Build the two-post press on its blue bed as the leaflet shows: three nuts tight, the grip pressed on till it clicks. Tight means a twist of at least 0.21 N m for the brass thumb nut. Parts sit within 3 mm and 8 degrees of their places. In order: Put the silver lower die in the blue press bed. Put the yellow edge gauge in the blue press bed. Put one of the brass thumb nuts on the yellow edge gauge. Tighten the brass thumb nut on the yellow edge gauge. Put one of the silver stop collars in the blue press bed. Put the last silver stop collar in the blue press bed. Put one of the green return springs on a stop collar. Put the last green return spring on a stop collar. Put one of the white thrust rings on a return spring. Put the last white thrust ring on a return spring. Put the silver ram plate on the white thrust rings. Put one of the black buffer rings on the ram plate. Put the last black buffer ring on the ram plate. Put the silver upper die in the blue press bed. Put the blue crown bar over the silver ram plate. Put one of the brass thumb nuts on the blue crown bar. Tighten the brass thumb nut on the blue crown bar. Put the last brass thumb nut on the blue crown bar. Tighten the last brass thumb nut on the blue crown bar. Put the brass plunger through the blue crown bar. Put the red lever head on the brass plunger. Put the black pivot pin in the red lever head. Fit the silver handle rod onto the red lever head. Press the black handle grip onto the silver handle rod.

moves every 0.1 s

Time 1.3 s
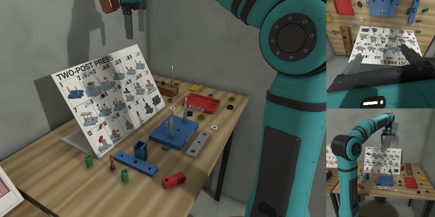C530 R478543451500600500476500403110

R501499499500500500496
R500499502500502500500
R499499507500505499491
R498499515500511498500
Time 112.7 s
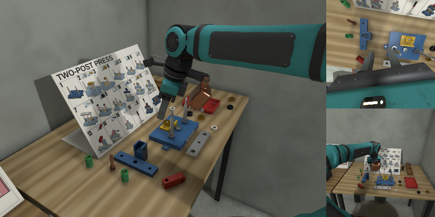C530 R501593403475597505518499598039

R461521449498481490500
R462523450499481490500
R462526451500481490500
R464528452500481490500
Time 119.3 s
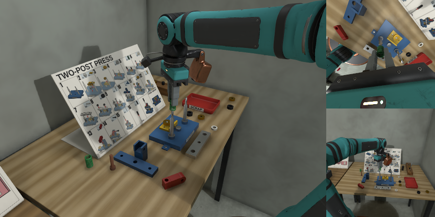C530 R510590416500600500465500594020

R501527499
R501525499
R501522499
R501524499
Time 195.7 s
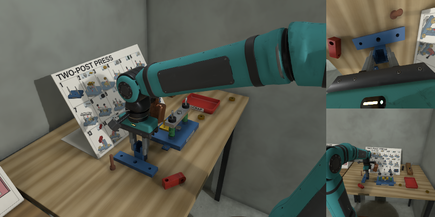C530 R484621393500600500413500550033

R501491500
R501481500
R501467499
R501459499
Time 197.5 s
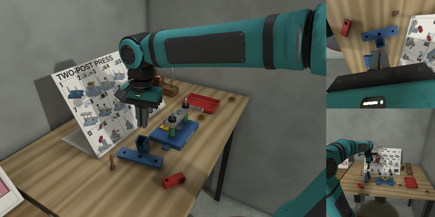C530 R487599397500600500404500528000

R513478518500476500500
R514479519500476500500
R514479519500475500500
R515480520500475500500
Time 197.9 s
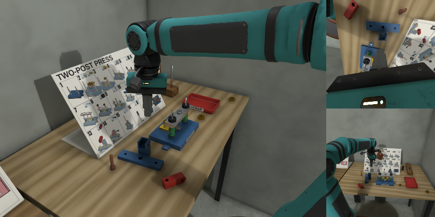C530 R490593402499600500400499505000

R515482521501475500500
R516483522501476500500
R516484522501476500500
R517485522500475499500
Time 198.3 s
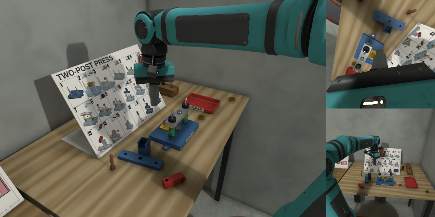C530 R495587409499600500403499475000

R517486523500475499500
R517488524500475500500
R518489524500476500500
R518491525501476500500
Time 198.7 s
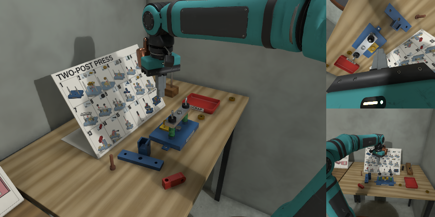C530 R500583417500600500414499450000

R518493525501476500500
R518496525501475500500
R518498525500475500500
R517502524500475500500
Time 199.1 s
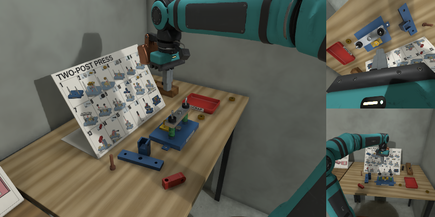C530 R506582425500600500430500428000

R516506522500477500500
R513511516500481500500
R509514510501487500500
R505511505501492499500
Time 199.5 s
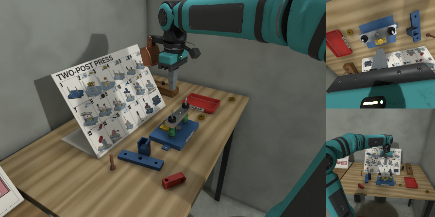C530 R510584431499600500448499415000

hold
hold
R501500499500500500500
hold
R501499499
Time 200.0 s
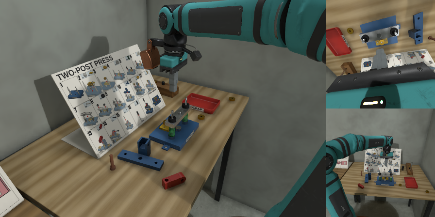C530 R511586432500600500451500413000

hold
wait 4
R494502490500499500523
R488505480500498500540
R481509469500497500540
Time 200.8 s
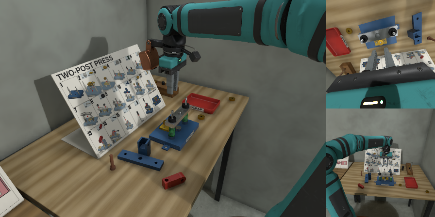C530 R510587431500600500451500413021

R477512463500496500540
R474514458500496501529
R472517454500495501500
R469520449500495501500
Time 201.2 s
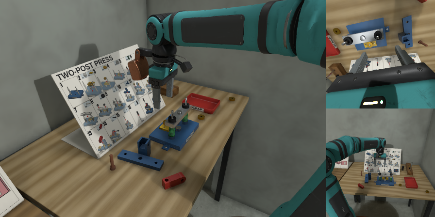C530 R502591419500600500455500411079

R466525446500494501500
R465530444499494500500
R467535447499494501500
R474536458499495501500
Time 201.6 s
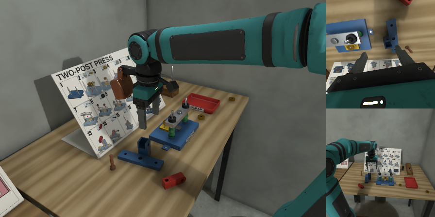C530 R490600401501600500461501408079

R483533471500496501500
R491523484
R496513492
hold
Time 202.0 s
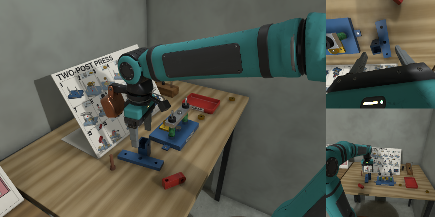C530 R485609394500600501464501407079

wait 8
R501499500
hold
hold
R501499500
hold
hold
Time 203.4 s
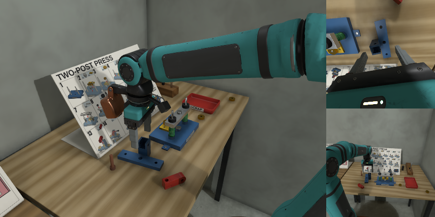C530 R485610394500600500464500407079

R501509500
R500519500
R500530500
R500534500
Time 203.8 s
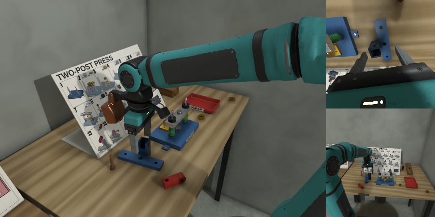C530 R485616394500600500464500407079

R501536500
R501536500
R501532500
R501526499
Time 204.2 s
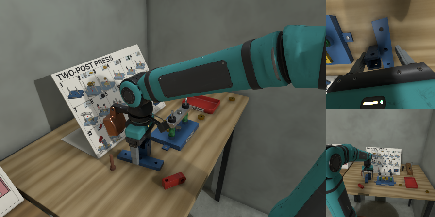C530 R485627394500600500464500407079

R501516499
hold
hold
R501500500500500500460
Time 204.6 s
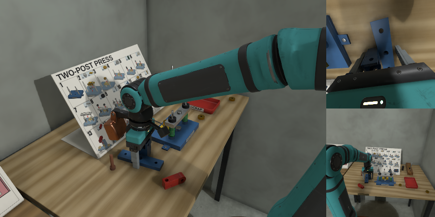C530 R485630394500600500464500407079

R501500500499500500460
R501499500499500500460
R500499500500500500490
R500499500500500500490
R500499500500500500490
hold
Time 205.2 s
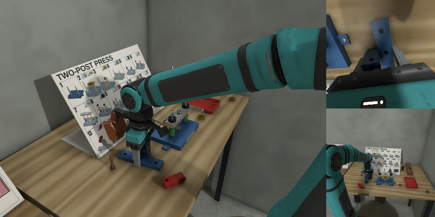C530 R485630394500600500464500407064

R501499499
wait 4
R501491500
R501481500
R501467500
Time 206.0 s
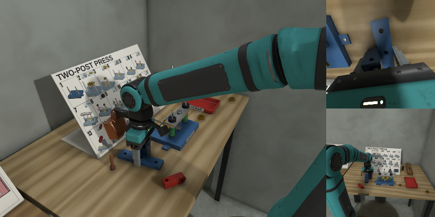C530 R485629394500600500464500407064

R500459500
R501460499
R500467499
R501479499
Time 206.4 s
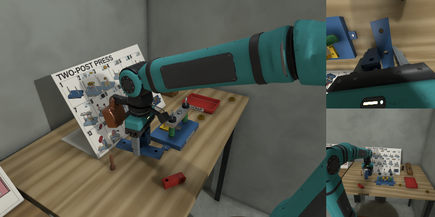C530 R485617394500600500464500407064

hold
R501495500
hold
hold
R502493501500497500500
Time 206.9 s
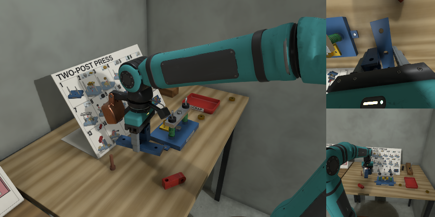C530 R485615394500600500464500407064

R504486503500492500500
R506477507500486500500
R509470510500480500500
R511465514500476500500
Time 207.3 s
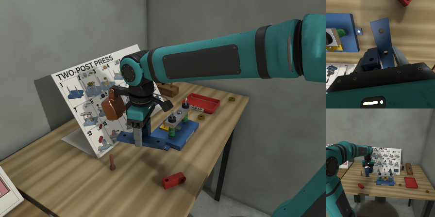C530 R486610396500600500476500403064

R514464516500474500500
R515464518500474500500
R517466520500474500500
R518468522501474500500
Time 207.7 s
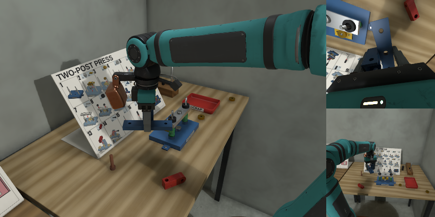C530 R490600400500600500501500400064

R519470523501474500500
R520472525501474500500
R521474526500474500500
R523478528500473500500
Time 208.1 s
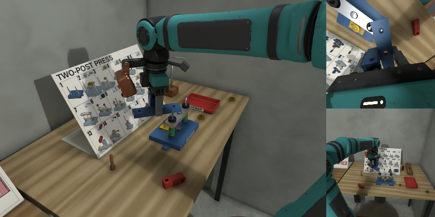C530 R496591408499600500529500404064

R524481529500473499500
R525485531500474499500
R526489532501474499500
R526495532501474500500
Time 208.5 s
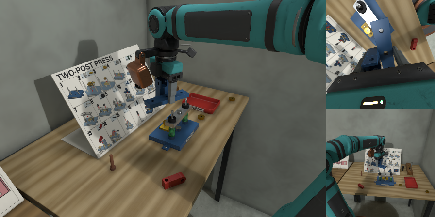C530 R504586418500600500558500419064

R526502531501474500500
R523511527500474500500
R519519523500475499500
R514524516500479499500
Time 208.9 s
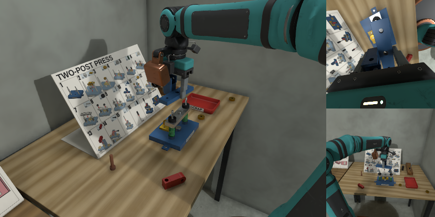C530 R512588427499600500579500439064

R509524509500484499500
R504516504
R502508501
hold
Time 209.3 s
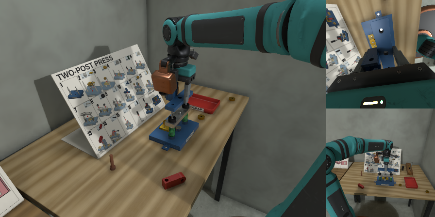C530 R514595430500600500587499450064

hold
hold
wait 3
R501500499500500501500
R501502498
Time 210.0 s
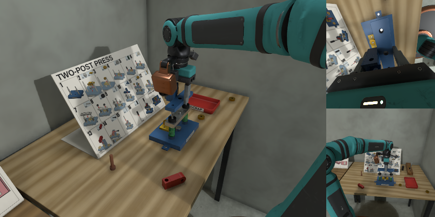C530 R514595430500600499587500450064

R501504498
R501505499
R500508499
R501510499
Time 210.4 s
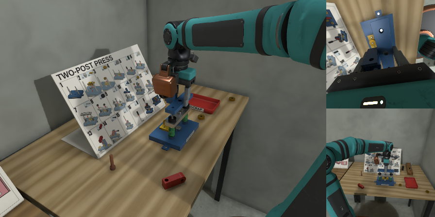C530 R514598430500600500587500450064

R501513499
R501513499
R501512499
R500510499
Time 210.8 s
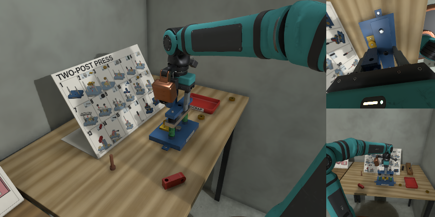C530 R514602430500600499587500450064

R501506499
hold
hold
hold
R500500499500500500514
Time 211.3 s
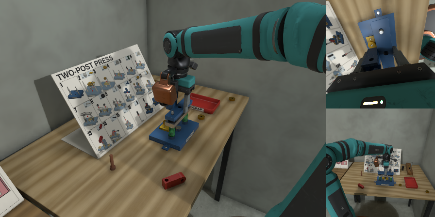C530 R514604430500600500587500450064

R500500499500500500509
hold
hold
hold
hold
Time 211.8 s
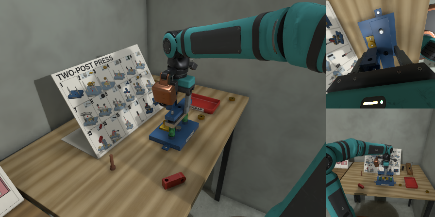C530 R514604430500600500587500450073

R501492500
R501484500
R501471499
R501462499
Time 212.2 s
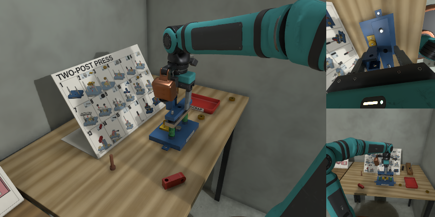C530 R514600430500600500587500450073

R501453499
R503451501500501500493
R516459514500507500500
R531471529500514500493
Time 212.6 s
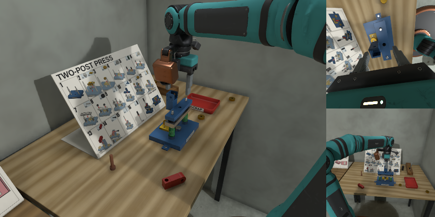C530 R516585432500600500585500448059

R545488542500520500500
R552500548500522500492
R554509550500523500500
R555514551500523499495
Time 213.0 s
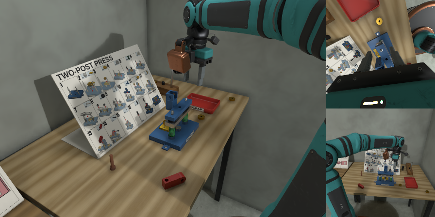C530 R531585446499600499571500429046

R555518551501524499500
R554520551501524499500
R554521550501524499500
R553523549501523499500
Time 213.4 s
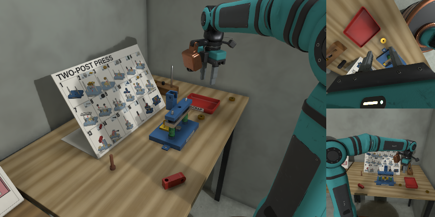C530 R548591462499600499550500414046

R553524549501523499500
R553526549501522499500
R552527548501517499500
R552530547500511499500
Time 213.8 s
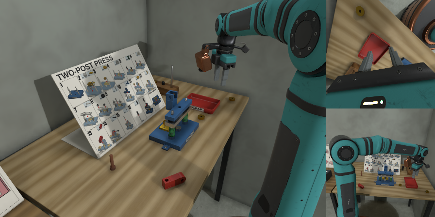C530 R562598476499600500532500405046

R551532547
R550535546
R547540544
R542543539
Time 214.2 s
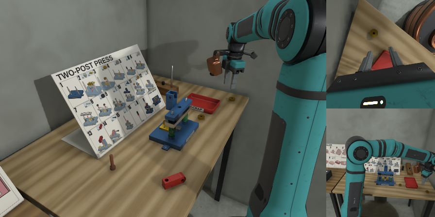C530 R577608490499600499527499404046

R532543529
R521539518
R511526509
hold
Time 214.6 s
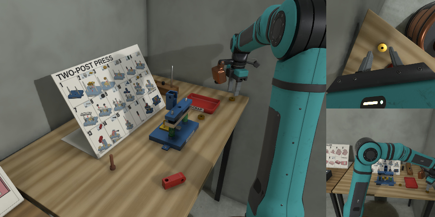C530 R586622498500600499527499404046

hold
hold
hold
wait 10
R500507495
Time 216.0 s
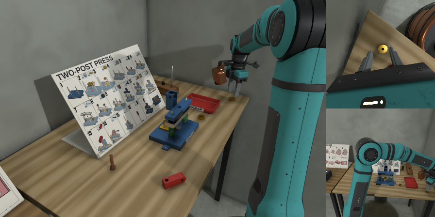C530 R586622499500600500527500404046

R500515493
R500520493
R500519495
R500513497
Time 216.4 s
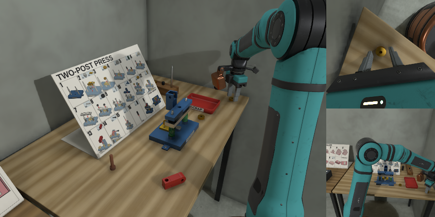C530 R586628497500600500527500404046

hold
hold
R501499499500500500460
R501499499500500500460
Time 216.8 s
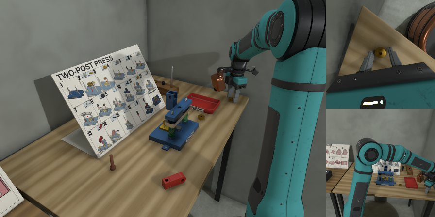C530 R586629497500600500527500404042

R501499499500500500460
R501499499501500500490
R501499499501500500490
R501499499500500500490
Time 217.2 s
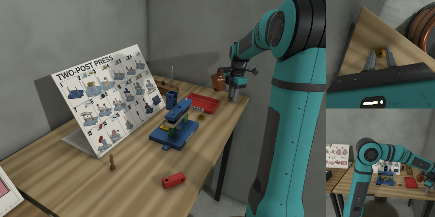C530 R586629497500600500527500404027

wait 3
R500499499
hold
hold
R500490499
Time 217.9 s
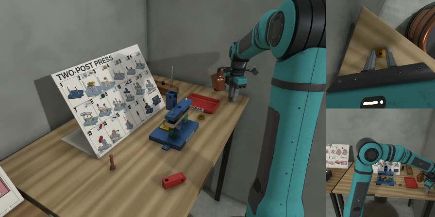C530 R586629497500600500527500404027

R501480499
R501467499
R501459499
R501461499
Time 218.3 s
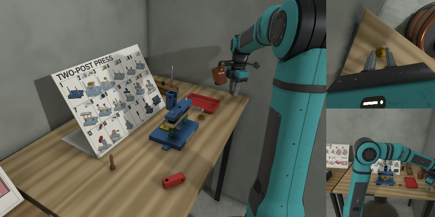C530 R586622497500600500527500404027

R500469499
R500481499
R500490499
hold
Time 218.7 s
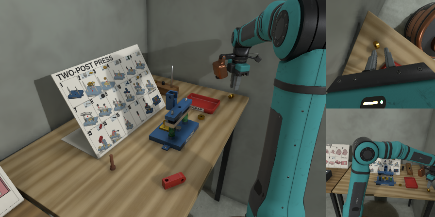C530 R586614497500600500527500404017

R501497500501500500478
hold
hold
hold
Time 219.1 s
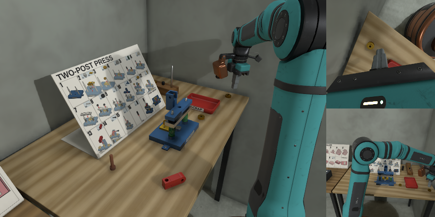C530 R586614497500600500527500404000

hold
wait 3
R500499500500502498514
R500499503501504496528
R500500506502508492500
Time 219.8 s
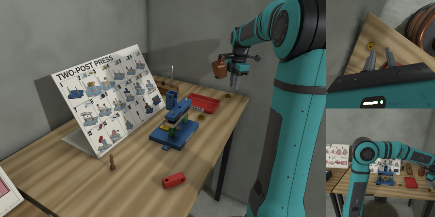C530 R586614497502600500526500403028

R500500509503512488516
R499501510503515486500
R499501511503516484500
R499501511502516484500
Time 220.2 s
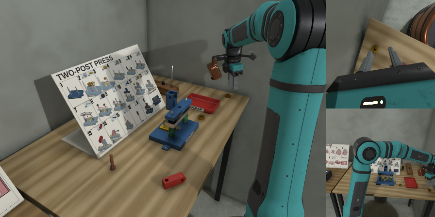C530 R585615501518598502510500400044

R499501511501517483500
R499501511500517483500
R499502510500517483505
R499503509499516483500
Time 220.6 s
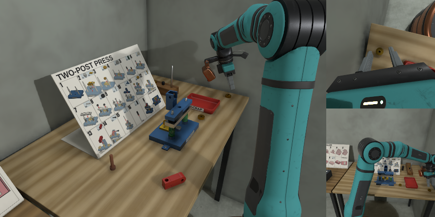C530 R585616505535593496491500400049

R500505507498516484500
R500507504498513487497
R501509502499510490500
R501507500
